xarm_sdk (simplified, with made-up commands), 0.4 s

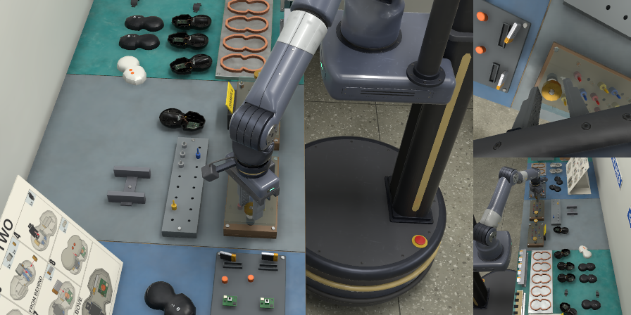R 332 544 876, 0 1 -100, 65 -76 -1, 34. Base. Camera 318 1344 1902, 4 -67 -74, -100 -6 0
arm.set_servo_cartesian([332.4, 543.6, 876.5, -179.7, -0.2, 40.8])
arm.set_gripper_position(262)
base.move(0.0, 0.0, 0.0)

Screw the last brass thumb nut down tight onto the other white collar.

arm.set_servo_cartesian([332.4, 543.6, 876.2, -179.7, -0.2, 53.4])
arm.set_gripper_position(0)
base.move(0.0, 0.2, 0.0)
